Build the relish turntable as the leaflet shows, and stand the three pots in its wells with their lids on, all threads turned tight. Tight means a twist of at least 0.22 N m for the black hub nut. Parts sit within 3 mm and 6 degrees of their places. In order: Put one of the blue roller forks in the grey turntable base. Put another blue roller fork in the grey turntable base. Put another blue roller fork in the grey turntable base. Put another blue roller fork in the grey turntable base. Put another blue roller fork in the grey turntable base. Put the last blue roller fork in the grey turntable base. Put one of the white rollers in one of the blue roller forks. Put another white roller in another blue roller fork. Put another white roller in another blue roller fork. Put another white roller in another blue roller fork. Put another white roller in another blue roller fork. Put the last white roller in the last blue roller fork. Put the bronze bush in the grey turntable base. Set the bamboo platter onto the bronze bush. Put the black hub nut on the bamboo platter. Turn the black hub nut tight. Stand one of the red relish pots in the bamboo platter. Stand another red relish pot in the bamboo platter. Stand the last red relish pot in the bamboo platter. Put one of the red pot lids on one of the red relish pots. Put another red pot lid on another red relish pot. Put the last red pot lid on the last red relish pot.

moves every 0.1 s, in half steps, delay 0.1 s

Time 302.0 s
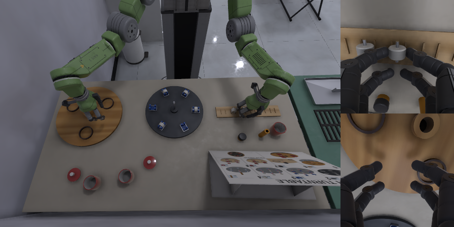C565 R411673335500600500471500596043t518470647i518530647m482529646r482470646e449613402 L589688338490599499599510502021t518518646i518481646m482493642r482507642e575627413

L502470502t500486495i500520492
L496456500
L484456498500498500500
L464464491502494498500
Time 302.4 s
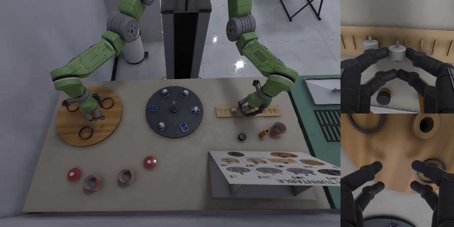C565 R411673335500600500471500596043t518470647i518530647m482529646r482470646e449613402 L587681338490599499599510502020t518518646i518481646m482494642r482506642e574626413

L440474485502490498500
L416480476502486496500
L395486470502482496500t500487495i500519493m500505498r500495498
L383492468502480496500
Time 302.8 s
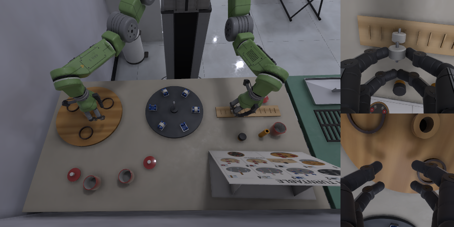C565 R411673335500600500471500596043t518470647i518530647m482529646r482470646e449613402 L571676333493600500599507512020t518518646i518481646m482494642r482506642e570625410

L379496468500480496500
L379498468500480496500
L377500466500478498500
L379502466500478498500
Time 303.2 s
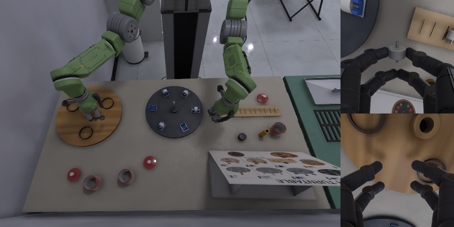C565 R411673335500600500471500596043t518470647i518530647m482529646r482470646e449613402 L546676326497600500596503526020t518517646i518481646m482494642r482506642e562623401

L379502466500480496500t500488495i500518493
L385504468498480496500
L399504472498482498500
L422504480498486500500
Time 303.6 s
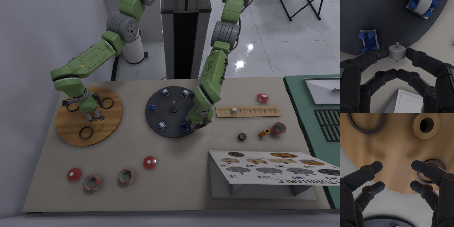C565 R411673335500600500471500596043t518470647i518530647m482529646r482470646e449613402 L522677319500600500592500540020t518518646i518481646m482494642r482506642e550618391

L448502487498492500500
L474500493498496500500
L492498498
L500500502500498502500
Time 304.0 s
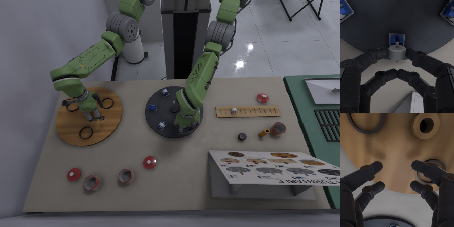C565 R411673335500600500471500596043t518470647i518530647m482529646r482470646e449613402 L514678317501600500590499544020t518518646i518481646m482494642r482506642e546615388

hold
hold
L504506500498502500500
L504516498
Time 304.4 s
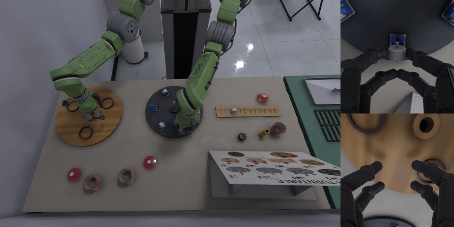C565 R411673335500600500471500596043t518470647i518530647m482529646r482470646e449613402 L514678317501600499590500544020t518518646i518481646m482494642r482506642e546615388

L504528500
L504530500
L504526502
L502516502
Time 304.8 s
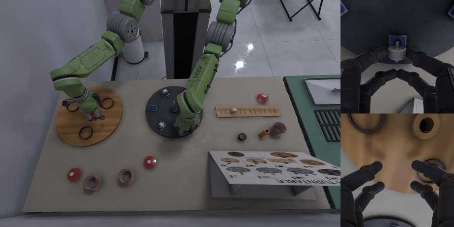C565 R411673335500600500471500596043t518470647i518530647m482529646r482470646e449613402 L515684317501600499590499543020t518518646i518481646m482494642r482506642e546616388

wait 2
Li500519493m500506498
hold
Lt500490497i500515495m500504498r500496498
Lt500497499i500505498m500501499r500498499
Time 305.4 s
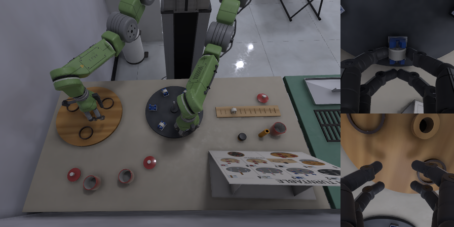C565 R411673335500600500471500596043t518470647i518530647m482529646r482470646e449613402 L515685317501600499590500543020t518518646i518481646m482494642r482507642e546616388

L502498502t500501500i500499500m500499500r500501500
Lt500501500i500499500m500499500
Lt500502500i500498500m500498500r500502500
Lt500502500i500498500m500497500r500502500
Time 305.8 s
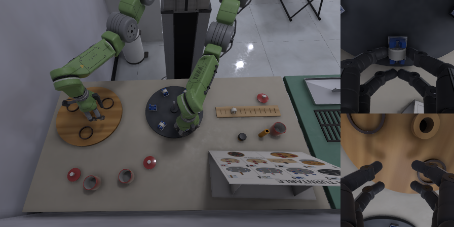C565 R411673335500600500471500596043t518470647i518530647m482529646r482470646e449613402 L515685317501600499590500543024t518519646i518479646m482493642r482508642e546616388

L502494502t500505500i500495500m500492501r500508501
L502476502m500488503r500512503
L504458502i500498500m500487503r500512503
L514454506500502502500m500490503r500509503
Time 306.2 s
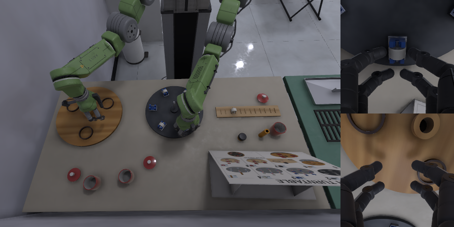C565 R411673335500600500471500596043t518470647i518530647m482529646r482470646e449613402 L515682316501600499590500543033t518524646i518475646m482484644r482517644e546616388

L528462513500506500500r500506502
L554472519500510500500m500497501
L577478528502516500500
L601486536502520500500m500499500
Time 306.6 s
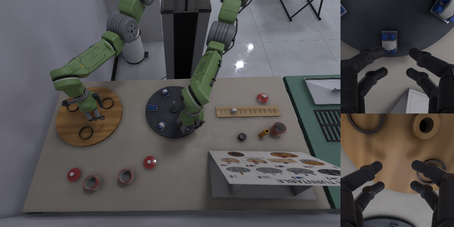C565 R411673335500600500471500596043t518470647i518530647m482529646r482470646e449613402 L522675319500600499592501539033t518525646i518475646m482476646r482524646e552619393

L615490542502524500500m500499500r500501500
L623496546502524498500
L625500547502524498500
L625506545502526498500
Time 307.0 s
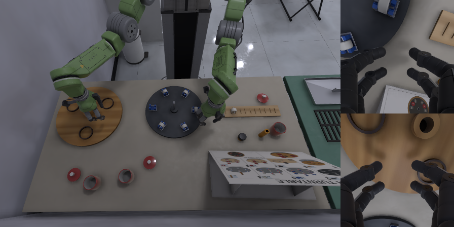C565 R411673335500600500471500596043t518470647i518530647m482529646r482470646e449613402 L545673327500600499597501523033t518525646i518475646m482475646r482525646e562624404

L623510544502526500500
L609512540500522500500
L591514534500518498500
L566516523502514498500
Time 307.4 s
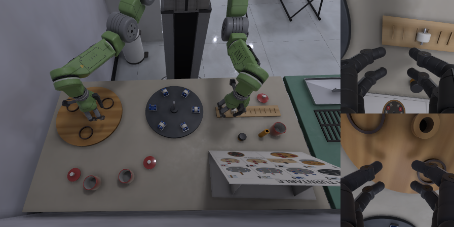C565 R411673335500600500471500596043t518470647i518530647m482529646r482470646e449613402 L569675336499600499600501506033t518525646i518475646m482475646r482525646e569626413

L542514515502508498500
L520508508
hold
hold
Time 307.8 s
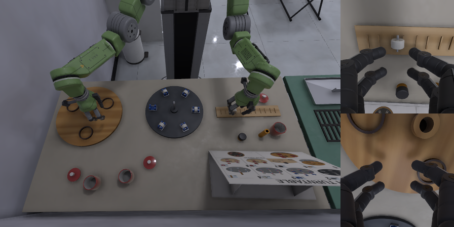C565 R411673335500600500471500596043t518470647i518530647m482529646r482470646e449613402 L576677338499600500600501501033t518525646i518475646m482475646r482525646e570626414

hold
hold
hold
hold
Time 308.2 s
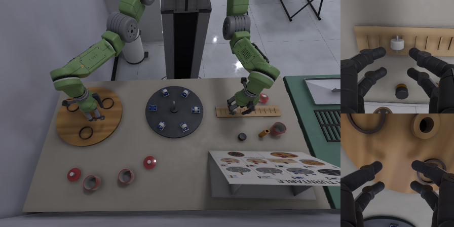C565 R411673335500600500471500596043t518470647i518530647m482529646r482470646e449613402 L576677338500600500600500501033t518525646i518475646m482475646r482525646e570626414

hold
hold
hold
hold
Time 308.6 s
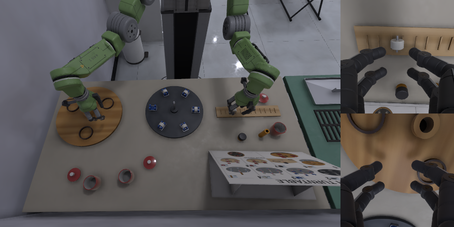C565 R411673335500600500471500596043t518470647i518530647m482529646r482470646e449613402 L576677338500600500600500501033t518525646i518475646m482475646r482525646e570626414

hold
hold
L502502502
L500516502
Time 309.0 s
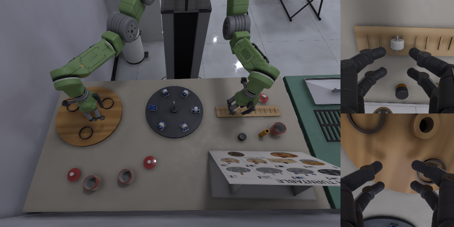C565 R411673335500600500471500596043t518470647i518530647m482529646r482470646e449613402 L576677338500600500600500501033t518525646i518475646m482475646r482525646e570626414

L500532502
L500536500
L502534500
L500526502
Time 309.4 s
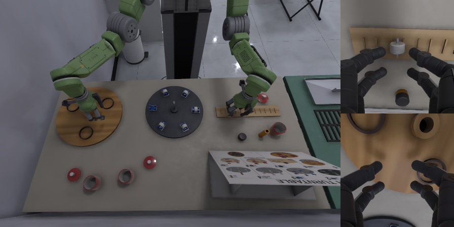C565 R411673335500600500471500596043t518470647i518530647m482529646r482470646e449613402 L576684338500600500600500501033t518525646i518475646m482475646r482525646e570628415

L500520504t500498500i500502500m500502500r500498500
L500510502t500495500i500504500m500505500r500495500
L502504502
Lt500495500i500504500m500505500r500495500
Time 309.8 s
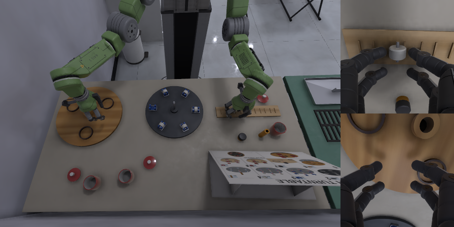C565 R411673335500600500471500596043t518470647i518530647m482529646r482470646e449613402 L576687338500600500600500501028t518521646i518477646m482478646r482522646e570629415

Lt500495500i500504500m500505500r500495500
Li500504500
Lt500498499i500504499m500503499r500497499
Lt500493497i500512496m500510496r500490496
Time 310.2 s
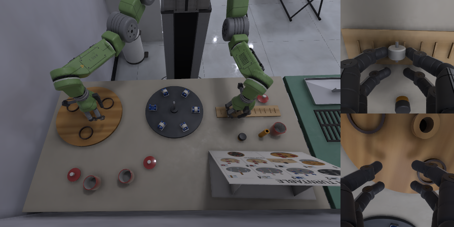C565 R411673335500600500471500596043t518470647i518530647m482529646r482470646e449613402 L576687338500600500600500501023t518518647i518479647m482483646r482517646e570629415

Lt500488495i500518493m500516493r500484493
Lt500487495i500519493m500515494r500485494
L500494502t500485495i500520493m500511496r500489496
L500480502m500507498r500493498
